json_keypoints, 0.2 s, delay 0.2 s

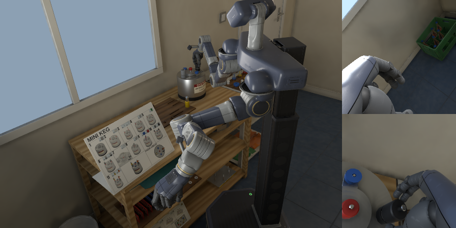R 191 -783 221, -2 -3 -100, 27 -96 2, 45, tips 15 17 124, 24 76 126, 6 77 125, -10 41 62, -22 40 56. L 445 501 258, 0 0 -100, -95 -33 0, 45, tips 15 -17 124, 24 -76 126, 7 -77 125, -10 -40 66, -21 -40 60. Base. Camera 406 1125 979, 1 -85 -52, -100 4 -8
{"right": {"points": [192.7, -779.8, 341.0, 181.9, -751.8, 220.4, 199.7, -814.2, 221.7], "thumb": [14.6, 17.0, 124.4], "index": [23.9, 76.4, 125.6], "middle": [6.4, 77.3, 125.2], "ring": [-10.0, 40.8, 61.7], "little": [-21.7, 39.8, 55.7]}, "left": {"points": [444.8, 500.9, 377.8, 414.1, 490.4, 257.9, 475.2, 511.4, 257.8], "thumb": [15.0, -16.8, 124.1], "index": [23.8, -76.2, 125.5], "middle": [6.6, -76.6, 125.4], "ring": [-9.9, -40.4, 66.1], "little": [-21.0, -39.5, 59.6]}, "base": [0.0, 0.0, 0.000]}

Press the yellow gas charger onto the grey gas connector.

{"right": {"points": [192.9, -779.0, 353.1, 182.1, -751.3, 232.4, 199.7, -813.1, 233.8], "thumb": [14.7, 17.1, 124.4], "index": [24.3, 76.9, 125.5], "middle": [6.4, 77.1, 125.2], "ring": [-10.0, 40.4, 65.0], "little": [-21.5, 39.7, 58.5]}, "left": {"points": [444.8, 501.1, 377.8, 414.2, 490.5, 257.9, 475.0, 511.5, 257.7], "thumb": [15.1, -16.8, 124.1], "index": [23.8, -75.9, 125.5], "ring": [-10.0, -40.5, 65.3], "little": [-20.7, -39.5, 59.7]}, "base": [-0.1, 0.0, 0.000]}
